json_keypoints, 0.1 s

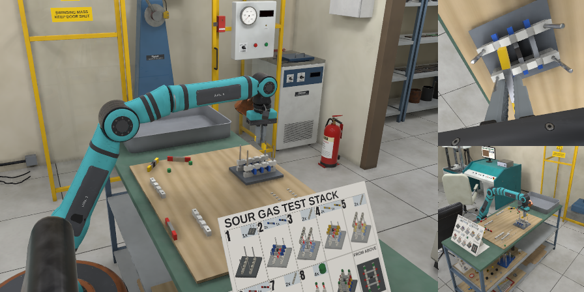R 620 606 150, -1 0 -100, -77 -64 0, 9. Base. Camera 1065 -829 758, -37 84 -39, 92 40 1
{"arm": {"points": [620.7, 606.1, 270.4, 631.3, 615.9, 150.3, 608.8, 597.0, 150.4]}, "base": [0.0, 0.0, 0.000]}

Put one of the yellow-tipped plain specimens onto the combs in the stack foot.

{"arm": {"points": [637.8, 600.7, 231.6, 644.7, 608.5, 111.6, 631.1, 593.4, 111.6]}, "base": [0.2, -0.1, 0.000]}
